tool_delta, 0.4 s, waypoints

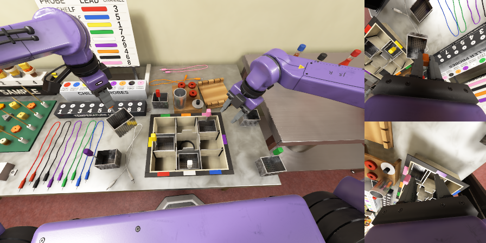R 177 449 322, -23 97 0, 61 15 -78, 46. L -242 365 312, -1 100 -1, -71 0 70, 16. Base. Head -6 57. Camera 621, 0 84 54, 100 0 0

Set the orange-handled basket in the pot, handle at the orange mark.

R620498476505488554500 L363405476500499551484 B500500500 E500500
